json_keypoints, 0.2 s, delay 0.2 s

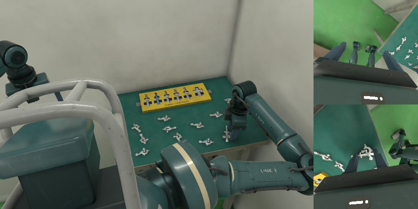R 234 -547 34, 4 3 -100, -86 52 -2, 44. L 457 57 262, 0 0 -100, 0 -100 0, 110. Base. Camera -193 -57 773, 67 -28 -69, -45 -89 -7
{"right": {"points": [229.8, -550.1, 153.7, 261.8, -563.7, 34.4, 206.6, -530.4, 33.2]}, "left": {"points": [456.9, 57.5, 381.7, 457.0, -7.6, 261.7, 456.8, 122.4, 261.7]}, "base": [0.0, 0.0, 0.000]}

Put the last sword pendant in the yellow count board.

{"right": {"points": [220.0, -556.2, 136.6, 259.8, -564.5, 19.2, 204.9, -530.9, 15.9]}, "left": {"points": [456.7, 57.4, 381.8, 456.8, -7.7, 261.9, 456.7, 122.3, 261.8]}, "base": [0.0, 0.1, 0.000]}
